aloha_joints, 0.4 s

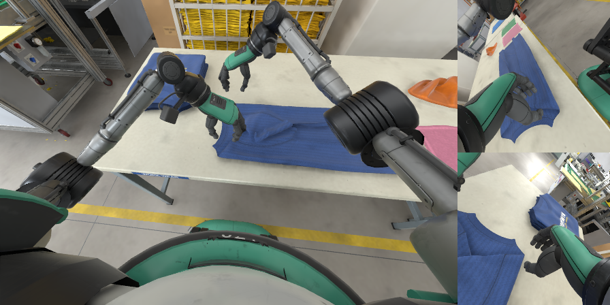R joints 77 1 -45 41 75 -82 -61, 610 37 905, -1 0 -100, 1 100 0, 40, tips 15 19 124, 21 75 125, 4 74 125, -13 75 121, -27 77 109. L joints 41 34 -36 117 75 -88 -33, 394 48 900, -1 0 -100, 0 100 0, 40, tips 15 -19 124, 21 -75 125, 4 -75 125, -12 -75 122, -27 -77 109. Torso joints 237. Base. Head 6 53. Camera 129 6 1272, 49 6 -87, 10 -100 -1
[0.714, 0.602, -0.629, 2.050, 1.314, -1.531, -0.584, 0.42, 0.015, -0.019, 0.124, 0.021, -0.075, 0.125, 0.004, -0.075, 0.125, -0.012, -0.075, 0.122, -0.027, -0.077, 0.109, 1.336, 0.010, -0.793, 0.720, 1.315, -1.425, -1.068, 0.42, 0.015, 0.019, 0.124, 0.021, 0.075, 0.125, 0.004, 0.074, 0.125, -0.013, 0.075, 0.121, -0.027, 0.077, 0.109, 0.237, 0.000, 0.000, 0.000, 0.099, 0.919]

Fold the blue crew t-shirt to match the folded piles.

[0.684, 0.609, -0.633, 2.049, 1.302, -1.503, -0.604, 0.42, 0.015, -0.019, 0.124, 0.021, -0.075, 0.125, 0.004, -0.074, 0.125, -0.013, -0.075, 0.122, -0.027, -0.077, 0.109, 1.311, 0.014, -0.796, 0.729, 1.309, -1.410, -1.075, 0.42, 0.015, 0.019, 0.124, 0.021, 0.075, 0.125, 0.004, 0.074, 0.125, -0.013, 0.075, 0.121, -0.027, 0.077, 0.109, 0.237, 0.000, 0.000, 0.000, 0.100, 0.919]
